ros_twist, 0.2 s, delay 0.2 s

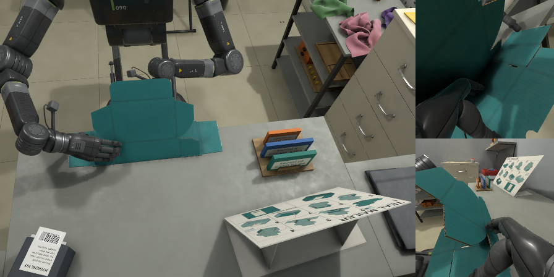R 503 -141 859, -50 31 -81, 46 89 6, 96, tips 15 -12 123, 22 105 124, 4 106 125, -13 107 122, -28 104 102. L 442 26 811, 8 2 -100, -93 36 -7, 96, tips 16 11 123, 21 -106 124, 4 -108 125, -13 -107 122, -28 -104 102. Base. Camera 1074 31 1800, -49 16 -86, 16 98 9

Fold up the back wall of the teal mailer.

right_twist: {linear: {x: 0.023, y: 0.007, z: 0.033}, angular: {x: 0.28, y: 0.41, z: -0.47}}
right_gripper: {position: 0.096}
right_thumb: {thumb_x: 0.000, thumb_y: 0.000, thumb_z: 0.000}
right_index: {index_x: -0.003, index_y: -0.016, index_z: 0.002}
right_middle: {middle_x: 0.000, middle_y: 0.000, middle_z: 0.000}
right_ring: {ring_x: 0.000, ring_y: 0.000, ring_z: 0.000}
right_little: {little_x: 0.000, little_y: 0.000, little_z: 0.000}
left_twist: {linear: {x: 0.000, y: 0.000, z: 0.000}, angular: {x: 0.00, y: 0.00, z: 0.00}}
left_gripper: {position: 0.087}
left_thumb: {thumb_x: 0.000, thumb_y: 0.000, thumb_z: 0.000}
left_index: {index_x: 0.000, index_y: 0.000, index_z: 0.000}
left_middle: {middle_x: 0.000, middle_y: 0.000, middle_z: 0.000}
left_ring: {ring_x: 0.000, ring_y: 0.000, ring_z: 0.000}
left_little: {little_x: 0.000, little_y: 0.000, little_z: 0.000}
cmd_vel: {linear: {x: 0.000, y: 0.000}, angular: {z: 0.00}}
